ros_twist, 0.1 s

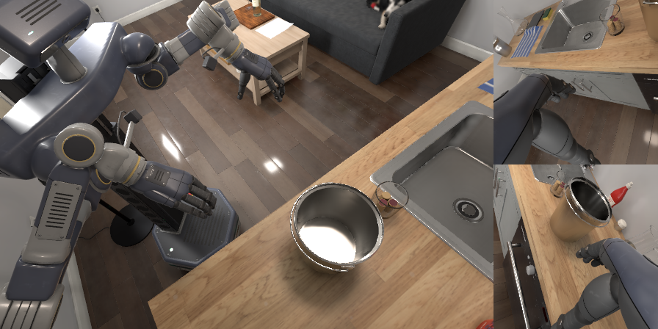R 363 -226 238, 0 0 -100, 100 0 0, 96, tips 15 -12 123, 21 106 124, 4 106 125, -13 107 122, -28 104 102. L 475 116 237, 0 0 -100, -100 0 0, 96, tips 15 12 123, 21 -106 124, 4 -106 125, -13 -107 122, -28 -104 102. Camera 609 -433 728, -21 52 -83, 97 19 -13

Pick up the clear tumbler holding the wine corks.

right_twist: {linear: {x: 0.003, y: -0.001, z: -0.088}, angular: {x: 0.00, y: 0.00, z: 0.00}}
right_gripper: {position: 0.096}
right_thumb: {thumb_x: 0.000, thumb_y: 0.000, thumb_z: 0.000}
right_index: {index_x: 0.000, index_y: 0.000, index_z: 0.000}
right_middle: {middle_x: 0.000, middle_y: 0.000, middle_z: 0.000}
right_ring: {ring_x: 0.000, ring_y: 0.000, ring_z: 0.000}
right_little: {little_x: 0.000, little_y: 0.000, little_z: 0.000}
left_twist: {linear: {x: -0.003, y: 0.005, z: -0.086}, angular: {x: 0.00, y: 0.00, z: 0.00}}
left_gripper: {position: 0.096}
left_thumb: {thumb_x: 0.000, thumb_y: 0.000, thumb_z: 0.000}
left_index: {index_x: 0.000, index_y: 0.000, index_z: 0.000}
left_middle: {middle_x: 0.000, middle_y: 0.000, middle_z: 0.000}
left_ring: {ring_x: 0.000, ring_y: 0.000, ring_z: 0.000}
left_little: {little_x: 0.000, little_y: 0.000, little_z: 0.000}
